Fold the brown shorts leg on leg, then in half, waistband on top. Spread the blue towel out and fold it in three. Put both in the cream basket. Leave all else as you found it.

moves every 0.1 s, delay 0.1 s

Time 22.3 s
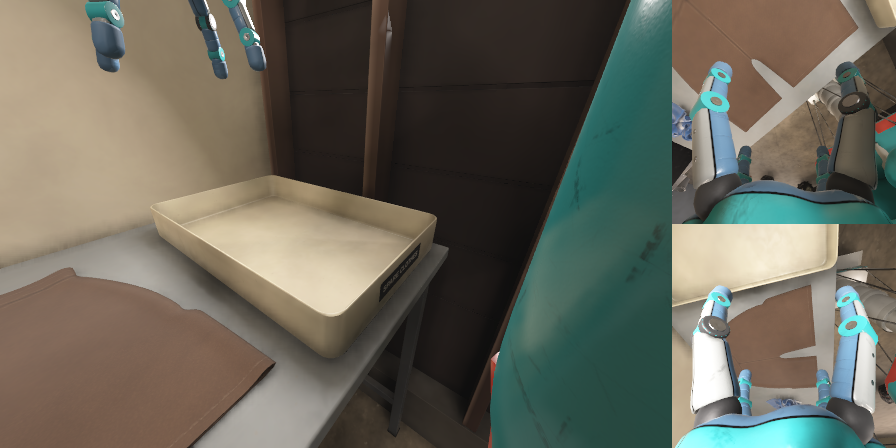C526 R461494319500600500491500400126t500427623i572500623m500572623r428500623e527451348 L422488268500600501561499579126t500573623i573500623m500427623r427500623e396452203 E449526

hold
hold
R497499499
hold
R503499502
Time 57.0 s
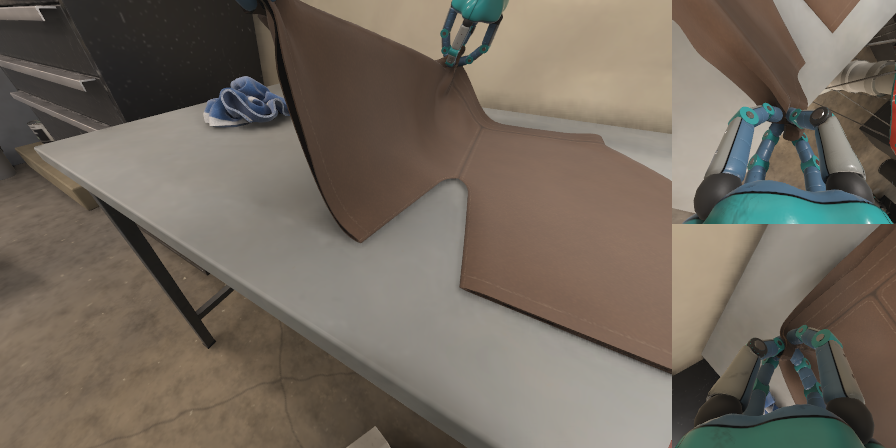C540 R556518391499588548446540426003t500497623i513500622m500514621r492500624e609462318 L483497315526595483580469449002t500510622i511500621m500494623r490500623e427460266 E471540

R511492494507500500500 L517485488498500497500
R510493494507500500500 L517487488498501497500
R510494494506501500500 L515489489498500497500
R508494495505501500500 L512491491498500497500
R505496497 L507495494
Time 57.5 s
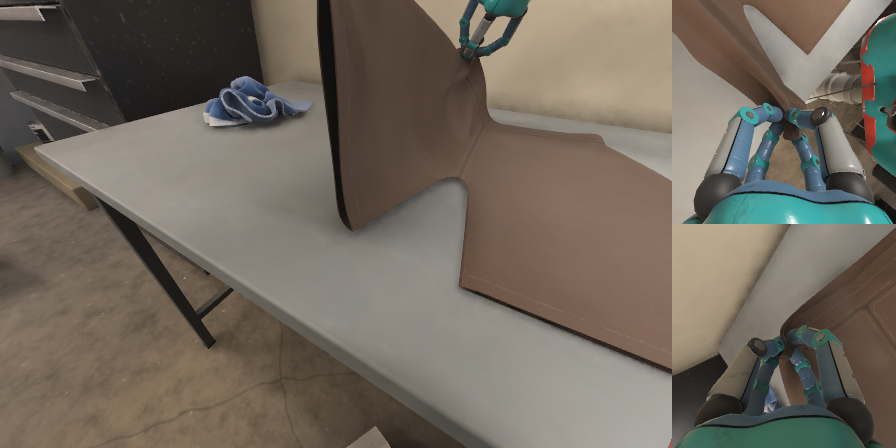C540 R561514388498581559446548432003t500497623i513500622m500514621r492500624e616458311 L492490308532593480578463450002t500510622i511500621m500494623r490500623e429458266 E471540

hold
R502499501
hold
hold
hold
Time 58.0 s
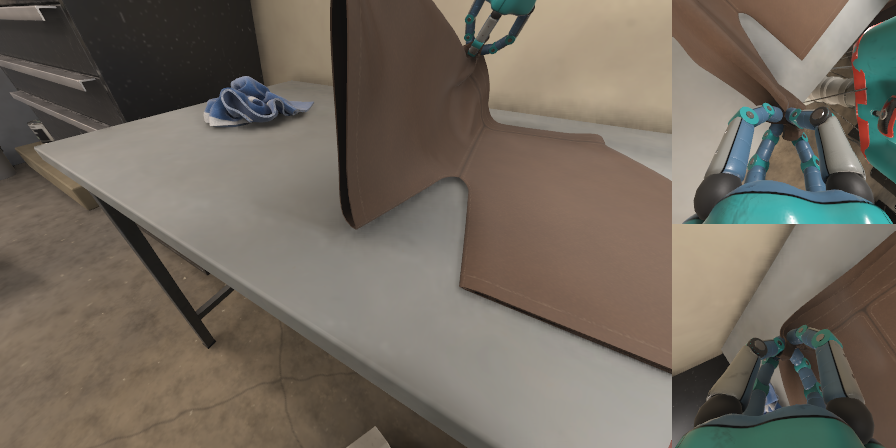C540 R562514387498580560445550433003t500497623i513500622m500514621r492500624e617457309 L494489307533592479577461450002t500510622i511500621m500494623r490500623e430458266 E471540

hold
hold
hold
hold
hold
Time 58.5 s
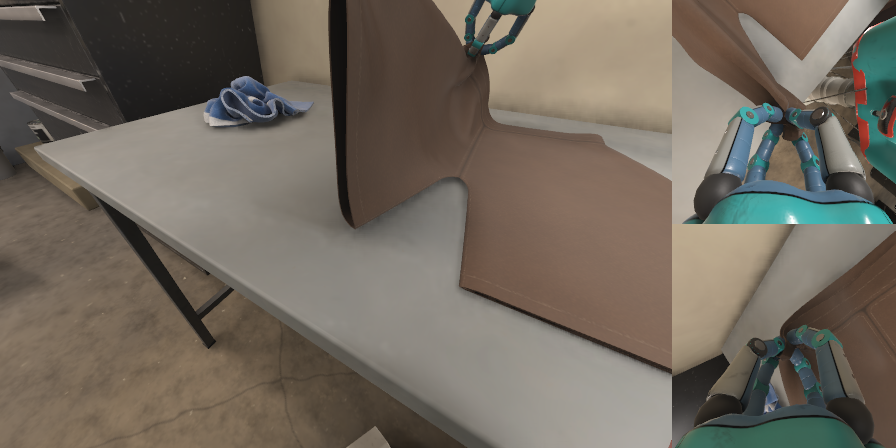C540 R562514387498580560445550433003t500497623i513500622m500514621r492500624e617457309 L494489307533592479577461450002t500510622i511500621m500494623r490500623e430458266 E471540

hold
hold
hold
R501499501
R499499501500500500500 L498499499 B500500499
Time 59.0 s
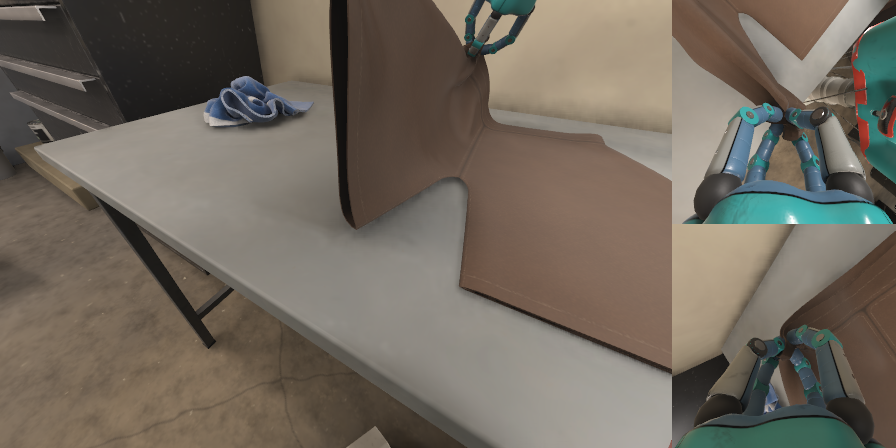C540 R562514387498580560445550433003t500497623i513500622m500514621r492500624e617457309 L494489307533592479577461450002t500510622i511500621m500494623r490500623e430458266 E471540

B500500497
R499499502 B500500495
L499499499500499500500 B500500493
R499498501501499500500 L498499499 B500500491
R497498501 L497499498 B500500490
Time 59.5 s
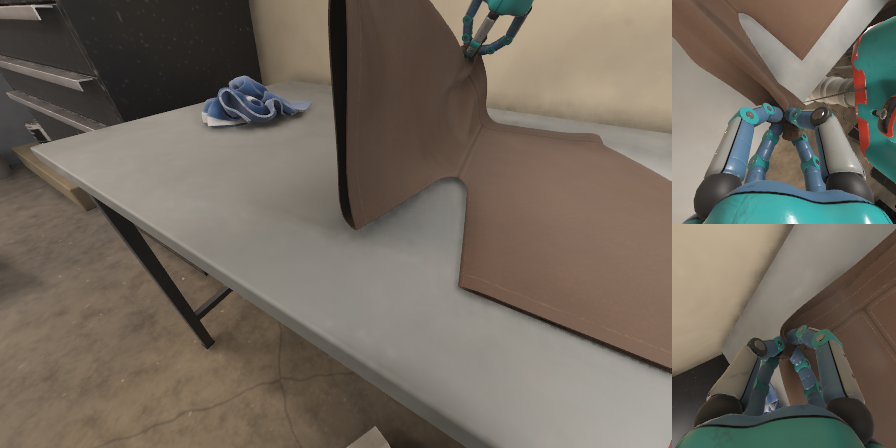C540 R561514387498580560445549432003t500497623i513500622m500514621r492500624e617458310 L494489307533592479578461451002t500510622i511500621m500494623r490500623e429458265 E471540

R494499503500499499500 L496499498500499501500 B500499489
R492499504500499499500 L495499499500498500500 B500499488
R490499504500498500500 L493499499500498500500 B500498487
R488498505500498500500 L492499498500498500500 B500498486
R486499506500498500500 L492499498500498500500 B500497485
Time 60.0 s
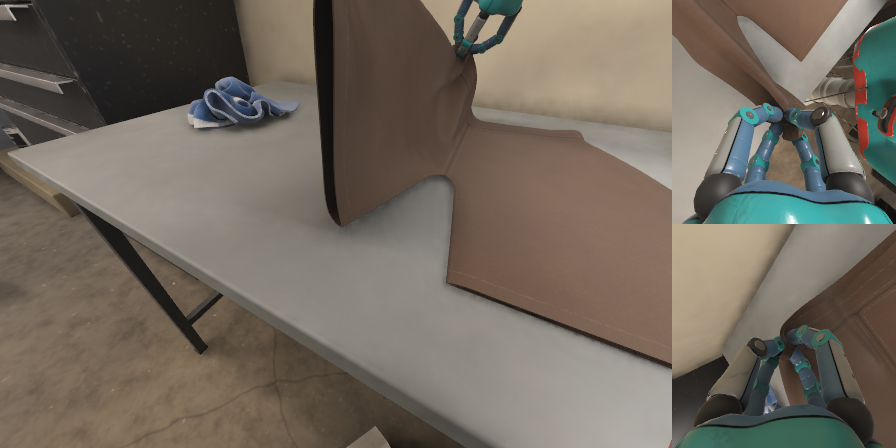C540 R557514389496580560448550431003t500497623i513500622m500514621r492500624e615459312 L491489307534592480579461453002t500510622i511500621m500494623r490500623e426458265 E471540

R485499506501498500500 L492499498500497500500 B500496485
R483498506501497500500 L491499498500497500500 B500496484
R482498506500497499500 L490499497500497500500 B500495482
R482499506500497499500 L490499497500497500500 B500494481
R480499506501497500500 L490499497500496500500 B500493481
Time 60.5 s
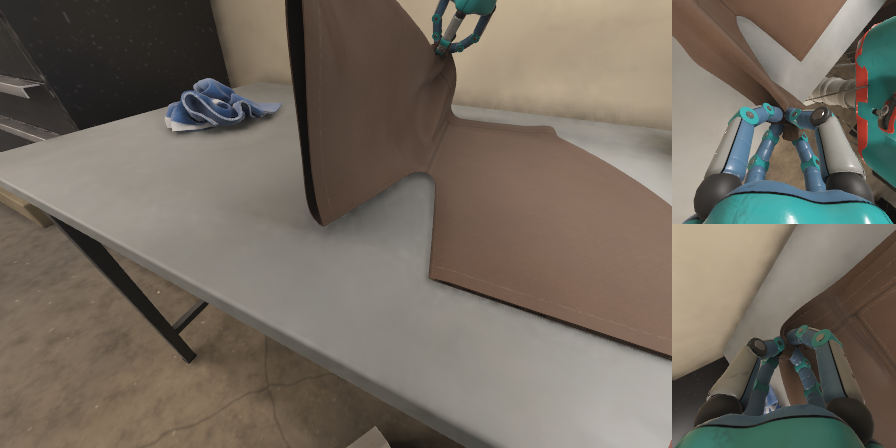C540 R548514392493580560451550428003t500497623i513500622m500514621r492500624e609462317 L487489306535592482581461457002t500510622i511500621m500494623r490500623e421459264 E471540

R479498505501496500500 L490499497500496500500 B500493479
R479498505500496500500 L489499496500497500500 B501492478
R478499506500496500500e482503511 L489499496500497500500 B502491477
R475499506500496500500 L488499496499496500500 B501490479
R472499505500496500500 L486498496499495500500 B501489479
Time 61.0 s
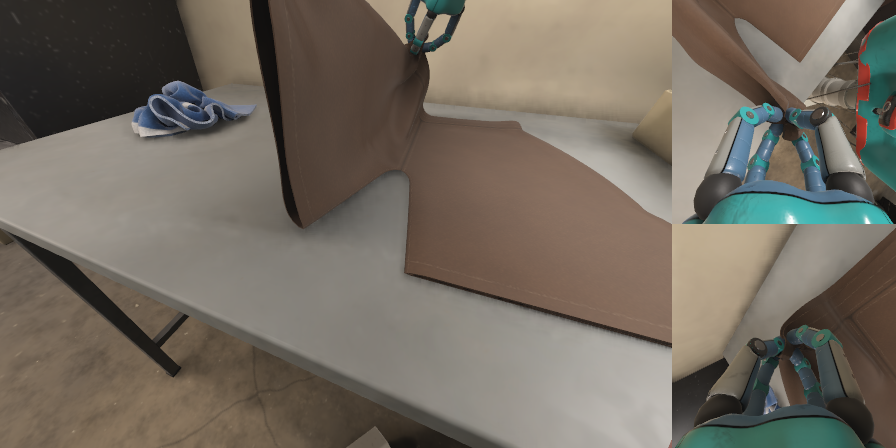C540 R536514394489580559457550425003t500497623i513500622m500514621r492500624e602465323 L481489305536592485584461462002t500510622i511500621m500494623r490500623e414460262 E471540

R472498504501496499500 L486498494500495500500 B501488476
R474498505501496499500 L488498494500496501500 B501487477
R471499504500495500500 L487499494500495500500 B501486477
R472498503500495500500 L487498493500495500500 B501485476
R471498502501495500500 L487498493500495500500 B501484478
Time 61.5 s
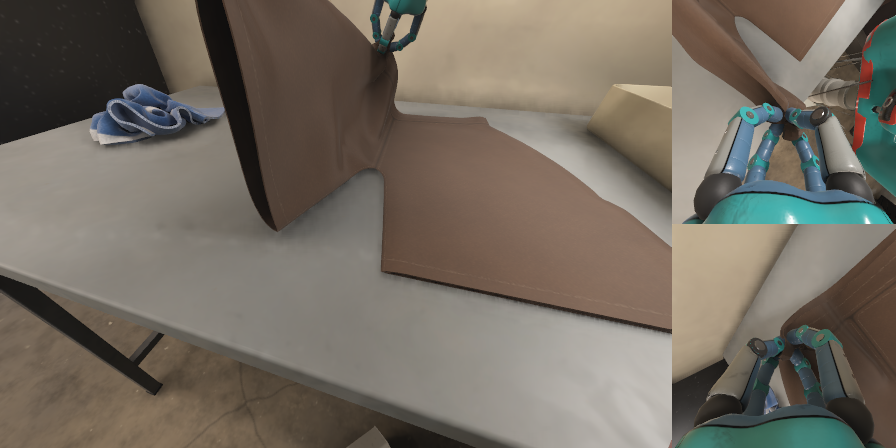C540 R520514397484580558463550421003t500497623i513500622m500514621r492500624e591468328 L474489302537592488587461471002t500510622i511500621m500494623r490500623e406461259 E471540

R470499502501495500500 L487498493500495500500 B501483477
R470499502500495500500 L487499493500496500500 B500482477
R470498501500495500500 L487498493500496500500 B500481477
R472498499501495500500 L488498492500495500500 B500480474
R474499500501496500500 L490498492500495500500 B500479476
